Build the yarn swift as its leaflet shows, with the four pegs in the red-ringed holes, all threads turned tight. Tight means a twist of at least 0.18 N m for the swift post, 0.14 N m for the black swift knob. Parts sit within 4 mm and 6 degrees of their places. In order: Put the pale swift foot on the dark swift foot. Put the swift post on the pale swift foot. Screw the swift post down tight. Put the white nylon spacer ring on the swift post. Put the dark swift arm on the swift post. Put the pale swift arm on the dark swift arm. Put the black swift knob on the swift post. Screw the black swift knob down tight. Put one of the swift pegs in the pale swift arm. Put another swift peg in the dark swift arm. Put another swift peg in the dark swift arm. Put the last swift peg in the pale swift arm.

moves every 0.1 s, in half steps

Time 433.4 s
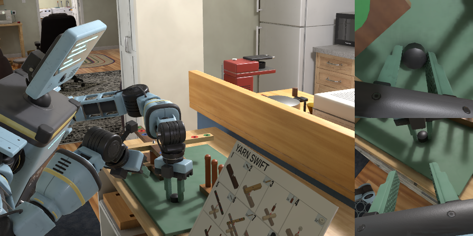C516 R471628559530565570592500460044e406630473 L494664594500600500585500448031e463602664

hold
hold
hold
L500488500
L497474502500498500500
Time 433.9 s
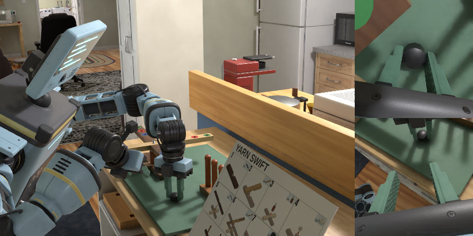C516 R471628559530565570592500460044e406630473 L494662594500600500585500448031e463602664

L483462508500492500500
L466456518500486500500
L444442539500482500500e492450556
L430434560500478503500e486442578
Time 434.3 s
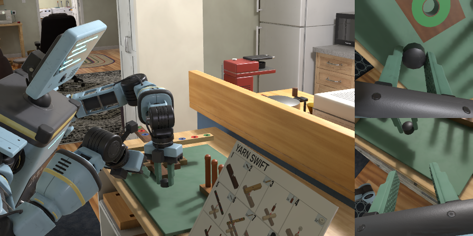C516 R471628559530564570592500460044e406630473 L484651600501600500591499458031e462594672

L431432581500474503500
L440436597500474503500
L454446609500474503500
R500500500 L467456617502474503500
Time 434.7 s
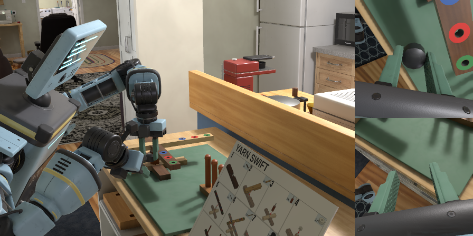C516 R471628559530564570592500460044e406630473 L473638622500600499597499476031e456584694

L483468628502474503500
L495478628501474502500
L507488624501476502500
L516494608501478502500e451512579
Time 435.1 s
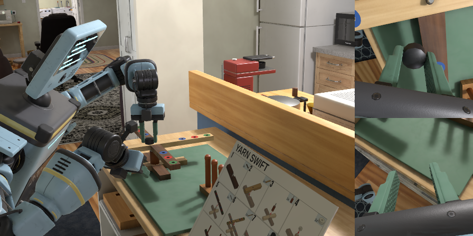C516 R471628559530564570592500460044e405630473 L473634649500600499600500495031e445585718

L517500577501482502500
L513502548501486502500
L507504522502492499500
hold
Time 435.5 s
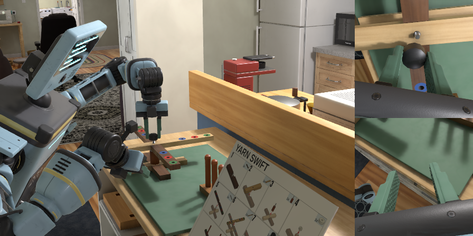C516 R471628559530564570592500460044e406630473 L475634658500600500600500504031e440587726

L500500500500500500500
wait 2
L501502502
L501502504
L499502508
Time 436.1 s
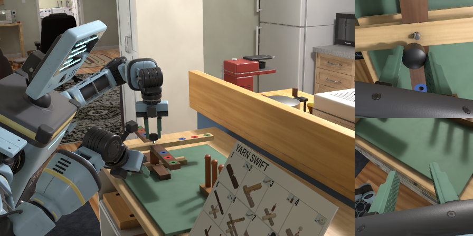C516 R471628559530565570592500460044e406630473 L475634658499600500600501504031e440587726

L498502511
L500502510
L500504510
L500504510
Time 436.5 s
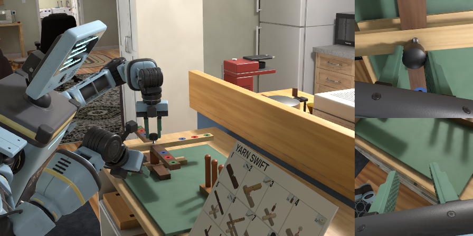C516 R471628559530564570592500460044e406630473 L475635660499600500600501504031e439588728

L500502510
L500502510
L499504508
L499506506
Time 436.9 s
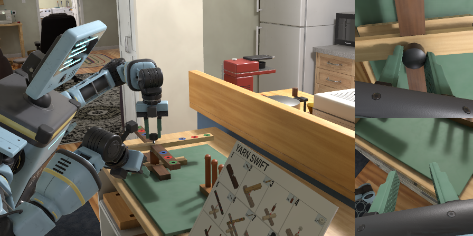C516 R471628559530565570592500460044e406630473 L475636662499600500600501503031e438589730

L500508503
L500510500
L500510500
L500510500
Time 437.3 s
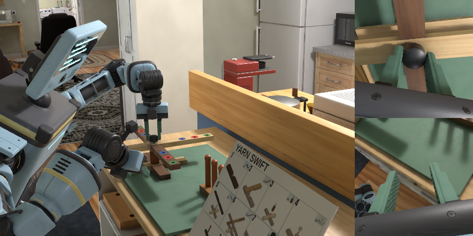C516 R471628559530565570592500460044e406630473 L475638663500600500600500504031e438590730

L500508500
hold
L500500500
hold
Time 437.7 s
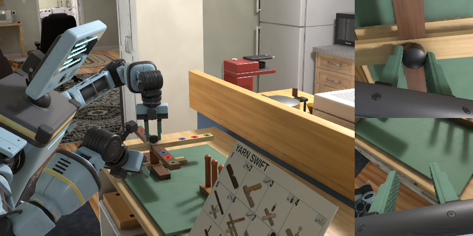C516 R471628559530565570592500460044e406630473 L475638663500600500600500504031e438590730

hold
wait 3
L500502500498548501500
L500502500498596501500
L500504500500614503500
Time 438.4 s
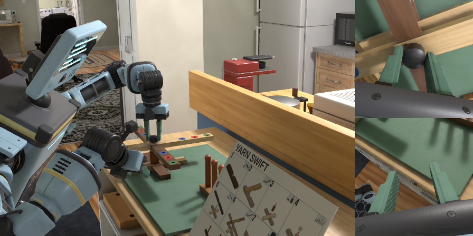C516 R471628559530565570592500460044e406630473 L475638663500600499595500469031e438592730

L500506500500614503500e504512502
L500506500498614501500
L500506500500616500500
L500506500500616500500
